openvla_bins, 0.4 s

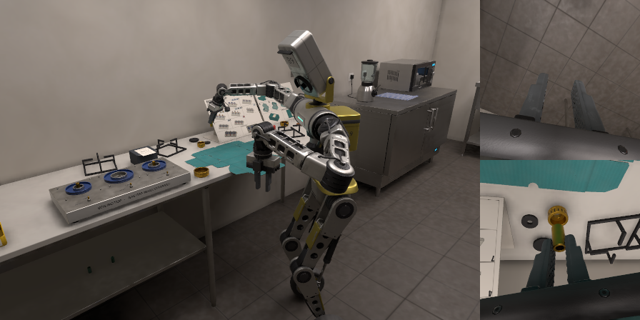R -172 -233 1978, -34 78 53, -48 34 -81, 14. L 83 97 1196, 3 93 37, 83 19 -52, 30. Base. Camera 702, -3 -93 -37

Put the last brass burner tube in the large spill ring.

128 128 128 128 128 128 0 128 128 128 128 128 128 69 128 128 175
